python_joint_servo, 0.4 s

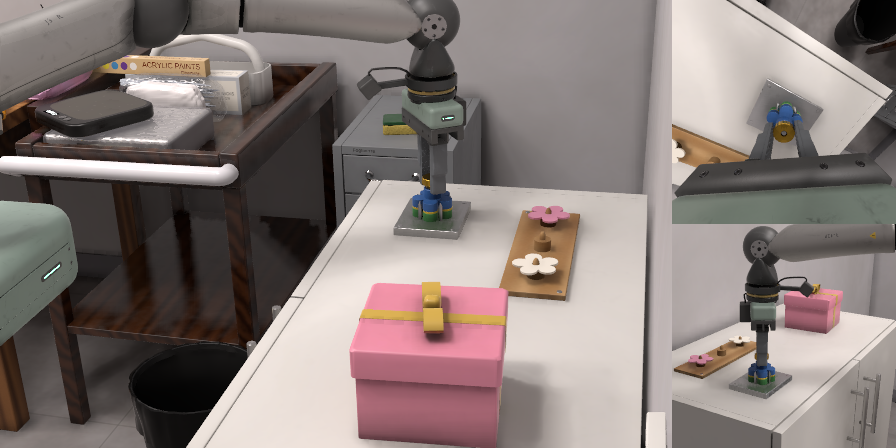R joints -73 80 -72 56 -108 -81 166, 511 501 63, 0 0 -100, -55 83 0, 29. Torso joints 532. Camera 778 -790 578, -28 87 -40, 96 28 -5
arm.servo_j([-1.270, 1.403, -1.254, 0.985, -1.890, -1.407, 2.895])
arm.gripper.move(0.029)
torso.move(0.532)

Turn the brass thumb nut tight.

arm.servo_j([-1.266, 1.386, -1.223, 0.987, -1.921, -1.390, 2.317])
arm.gripper.move(0.044)
